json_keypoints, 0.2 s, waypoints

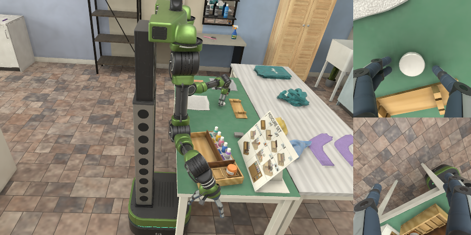R 208 -620 936, 0 0 -100, -88 47 0, 126, tips 0 -75 146, 12 74 147, -12 74 147. L 476 491 843, -1 -2 -100, 42 91 -2, 85, tips 0 51 145, 12 -50 147, -12 -50 147. Base. Camera 10 -1308 1866, 4 83 -56, 100 -1 7
{"right": {"points": [207.8, -620.0, 1056.0, 272.4, -654.0, 936.0, 143.2, -585.7, 936.0], "thumb": [0.0, -74.9, 145.6], "index": [11.5, 73.6, 146.7], "middle": [-11.5, 73.6, 146.7]}, "left": {"points": [477.4, 493.7, 963.3, 498.3, 538.9, 842.3, 454.5, 444.1, 844.4], "thumb": [0.0, 51.4, 145.3], "index": [11.5, -50.3, 146.5], "middle": [-11.5, -50.2, 146.7]}, "base": [0.0, 0.0, 0.000]}

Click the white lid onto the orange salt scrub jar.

{"right": {"points": [208.4, -621.0, 1055.4, 273.2, -654.0, 935.2, 143.2, -587.2, 935.6]}, "left": {"points": [475.7, 492.6, 959.4, 494.0, 532.3, 838.5, 455.3, 448.5, 840.4], "thumb": [0.0, 44.0, 145.3], "index": [11.5, -43.7, 146.5], "middle": [-11.5, -43.7, 146.7]}, "base": [0.4, -0.4, 0.001]}
